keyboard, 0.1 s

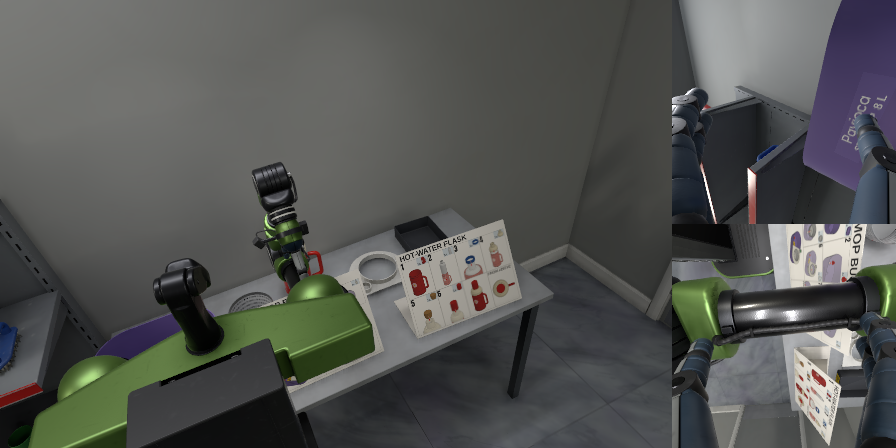R -190 694 760, 0 100 0, -36 0 93, 126, tips 0 -75 146, 12 74 147, -12 74 147. L -623 1074 650, -28 -63 73, -23 78 58, 126, tips 0 75 146, 12 -74 147, -12 -74 147. Base. Camera 1205, -8 60 80, 99 14 0

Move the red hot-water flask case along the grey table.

R> r1 L> r1
